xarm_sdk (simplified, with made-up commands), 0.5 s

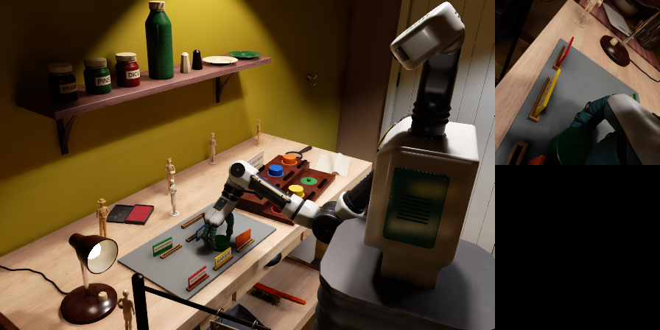R 514 -139 912, 1 0 -100, 36 93 0, 48, tips 15 14 125, 24 76 125, 6 77 125, -9 41 58, -21 40 53. Base. Camera -5 844 1684, 36 -83 -42, -91 -41 2
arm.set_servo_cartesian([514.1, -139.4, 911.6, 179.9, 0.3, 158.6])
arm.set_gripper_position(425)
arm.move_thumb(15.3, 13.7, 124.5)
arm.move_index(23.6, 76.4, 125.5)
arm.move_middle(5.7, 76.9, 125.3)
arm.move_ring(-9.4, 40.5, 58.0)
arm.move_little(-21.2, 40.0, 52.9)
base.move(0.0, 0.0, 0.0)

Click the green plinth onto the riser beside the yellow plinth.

arm.set_servo_cartesian([509.3, -159.3, 960.6, 180.3, 0.2, 146.6])
arm.set_gripper_position(294)
arm.move_thumb(16.3, 46.7, 116.5)
arm.move_index(21.9, 59.7, 122.3)
arm.move_middle(5.4, 59.3, 120.3)
arm.move_ring(-10.1, 43.3, 55.5)
arm.move_little(-21.6, 42.1, 50.7)
